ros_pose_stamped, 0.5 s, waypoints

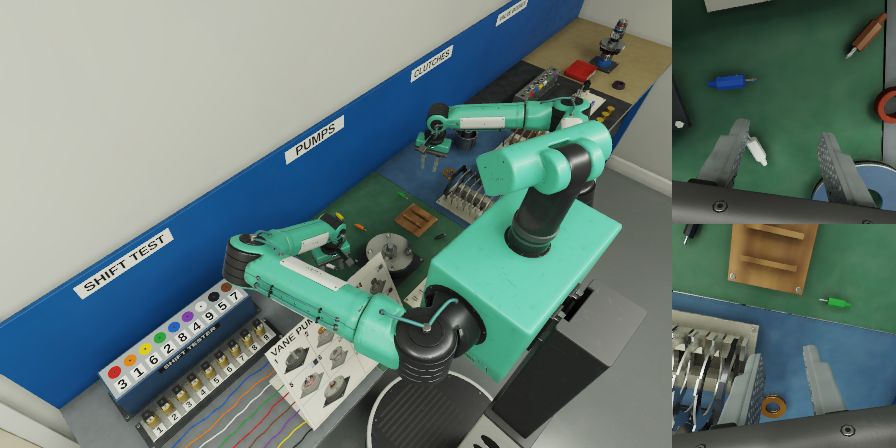R 558 -437 200, 0 0 -100, 92 40 0, 32. L 536 57 85, 0 1 -100, 30 95 1, 56. Base. Camera -68 572 1273, 47 -42 -77, -69 -73 -2
right_pose: {position: {x: 0.5577, y: -0.4370, z: 0.1995}, orientation: {x: -0.548, y: -0.837, z: -0.001, w: 0.002}}
right_gripper: {position: 0.0317}
left_pose: {position: {x: 0.5357, y: 0.0570, z: 0.0847}, orientation: {x: 0.153, y: 0.988, z: 0.003, w: 0.000}}
left_gripper: {position: 0.0558}
base: {forward: 0.0000, left: 0.0000, turn_left: 0.000}

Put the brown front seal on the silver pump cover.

right_pose: {position: {x: 0.5577, y: -0.4374, z: 0.1996}, orientation: {x: -0.548, y: -0.837, z: -0.001, w: 0.002}}
left_pose: {position: {x: 0.5489, y: 0.1777, z: 0.0524}, orientation: {x: 0.153, y: 0.988, z: 0.005, w: -0.001}}
base: {forward: 0.0000, left: -0.0002, turn_left: 0.000}
